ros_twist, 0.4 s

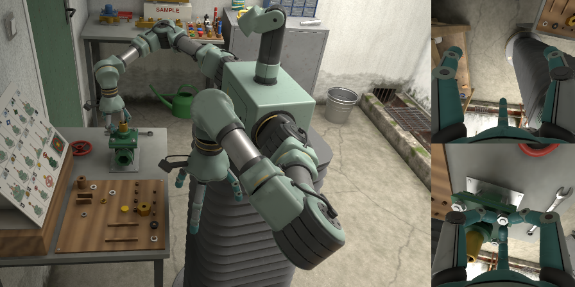R 422 -417 111, -6 10 -99, -43 -90 -7, 22, tips 0 -20 132, 15 10 132, -16 10 132. L 277 297 366, 0 0 -100, 50 -87 0, 142, tips 0 82 147, 71 -41 147, -71 -41 147. Base. Camera 487 890 967, -29 -77 -57, -95 29 9

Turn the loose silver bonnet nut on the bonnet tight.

right_twist: {linear: {x: 0.003, y: 0.002, z: -0.002}, angular: {x: 0.00, y: 0.00, z: 0.00}}
right_gripper: {position: 0.023}
right_thumb: {thumb_x: 0.000, thumb_y: 0.000, thumb_z: 0.000}
right_index: {index_x: 0.004, index_y: -0.001, index_z: 0.001}
right_middle: {middle_x: 0.000, middle_y: 0.000, middle_z: 0.000}
left_twist: {linear: {x: 0.001, y: 0.001, z: 0.000}, angular: {x: 0.00, y: 0.00, z: 0.00}}
left_gripper: {position: 0.142}
left_thumb: {thumb_x: 0.000, thumb_y: 0.000, thumb_z: 0.000}
left_index: {index_x: 0.000, index_y: 0.000, index_z: 0.000}
left_middle: {middle_x: 0.000, middle_y: 0.000, middle_z: 0.000}
cmd_vel: {linear: {x: 0.000, y: 0.000}, angular: {z: 0.000}}
